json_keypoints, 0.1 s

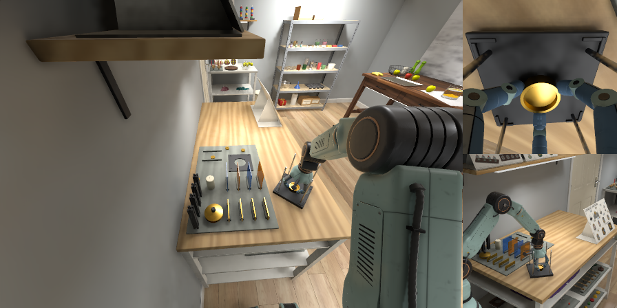R 496 -144 36, 13 -3 -99, 95 30 11, 45, tips 0 -30 146, 27 16 146, -26 14 147. Base. Head -5 41. Camera 57 203 657, 75 -6 -66, -8 -100 0
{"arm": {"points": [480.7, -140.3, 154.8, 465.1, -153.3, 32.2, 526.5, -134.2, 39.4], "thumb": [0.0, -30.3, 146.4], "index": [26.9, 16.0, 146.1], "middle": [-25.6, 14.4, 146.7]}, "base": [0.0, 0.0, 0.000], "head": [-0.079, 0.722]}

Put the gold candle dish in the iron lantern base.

{"arm": {"points": [480.8, -140.4, 155.7, 464.7, -153.5, 33.0, 527.0, -134.0, 40.3], "thumb": [0.0, -32.4, 146.4], "index": [28.0, 17.5, 146.1], "middle": [-27.6, 14.8, 146.7]}}
